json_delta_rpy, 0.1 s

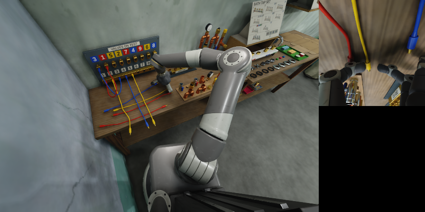R 636 11 15, 12 -27 -95, 95 31 3, 28, tips 0 -27 159, 30 124 157, 0 24 160, -30 125 157. Base. Camera 10 148 691, 56 -6 -83, -11 -99 0

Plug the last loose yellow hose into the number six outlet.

{"arm": {"position": {"x": 5.7, "y": 2.7, "z": -0.4}, "rotation": {"roll": 0.1, "pitch": -0.1, "yaw": 2.0}}}
